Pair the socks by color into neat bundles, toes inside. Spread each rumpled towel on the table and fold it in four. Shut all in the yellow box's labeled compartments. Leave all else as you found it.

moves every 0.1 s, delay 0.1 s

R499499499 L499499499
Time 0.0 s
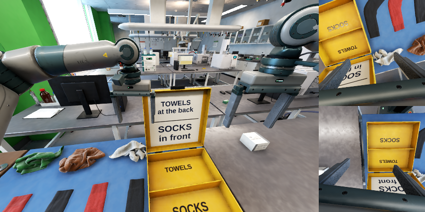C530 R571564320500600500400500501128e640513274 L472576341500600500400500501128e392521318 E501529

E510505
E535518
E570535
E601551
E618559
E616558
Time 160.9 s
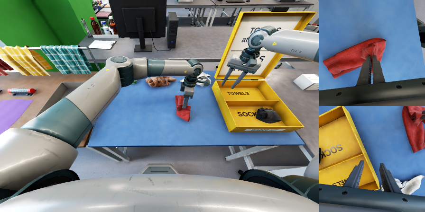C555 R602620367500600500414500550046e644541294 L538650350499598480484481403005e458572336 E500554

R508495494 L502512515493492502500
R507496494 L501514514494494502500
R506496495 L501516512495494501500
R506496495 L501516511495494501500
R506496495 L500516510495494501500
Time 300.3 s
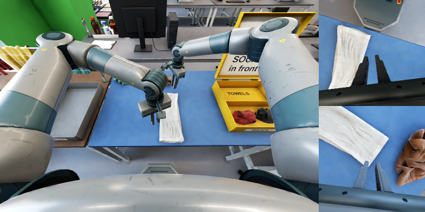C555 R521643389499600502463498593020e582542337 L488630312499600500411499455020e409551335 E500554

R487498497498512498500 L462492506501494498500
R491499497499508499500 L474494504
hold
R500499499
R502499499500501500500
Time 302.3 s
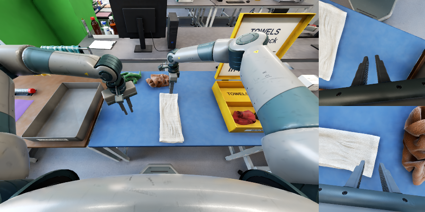C555 R518657390500600493500507600042e573554339 L453625324500600500413500450020e369548314 E500554

R501520499 L473495511
R501518499 L476496510
R501514499 L482497507
R501508498500500500500 L490497504
hold
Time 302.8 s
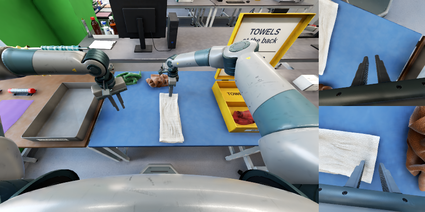C555 R518665390500600493501507600042e571559339 L443624329500600500413500450020e362548307 E500554

hold
L501499499
hold
hold
hold
R502498500 L502499499
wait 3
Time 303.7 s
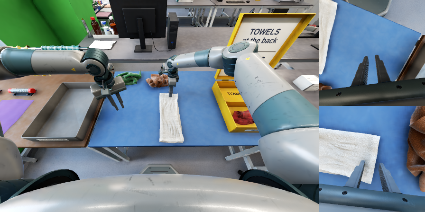C555 R518665390500600493501507600042e571559339 L443624329500600500413500450020e362548307 E500554

hold
R501500499
R501502498
R501503498
R501504498
R501503499
R501503499
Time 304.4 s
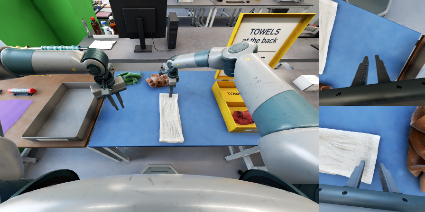C555 R518666390500600493501507600042e571560339 L443624329500600500413500450020e362548307 E500554

R501503499
R501504498
R501504498
R501504498
hold
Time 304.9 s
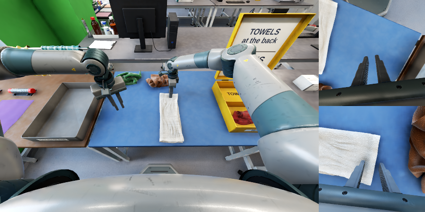C555 R519667390500600493501507600042e571561339 L443624329500600500413500450020e362548307 E500554

R501503498
hold
hold
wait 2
R501502498500500500492
hold
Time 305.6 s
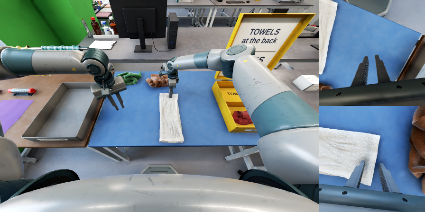C555 R519668390500600493501507600034e571561339 L443624329500600500413500450020e362548308 E500554

R501502499501500500492
hold
R501503499501500500492
hold
R501503499500500500492
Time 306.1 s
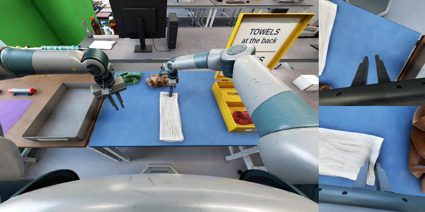C555 R519667391500600493501507600020e571561339 L443624329500600500413500450020e362548308 E500554

R501502499
R501502499500500500494
hold
R501503499501500500495
hold
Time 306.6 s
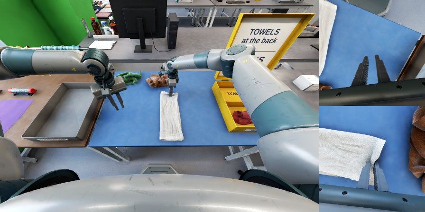C555 R519667391500600493501507600010e571561339 L443624329500600500413500450020e362548308 E500554

R501502499
hold
R501502499500500500496
hold
hold
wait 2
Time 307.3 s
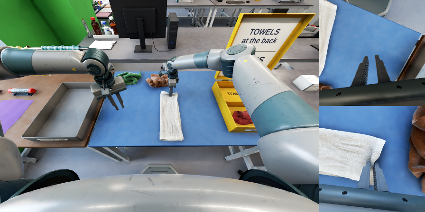C555 R519667391500600493501507600010e571561339 L443624329500600500413500450020e362548308 E500554

hold
R500494497501500500500
R500488494503500500500
R499482492504499501500
R500478490504499501500
R500476489503499501500
R500475488503499500500
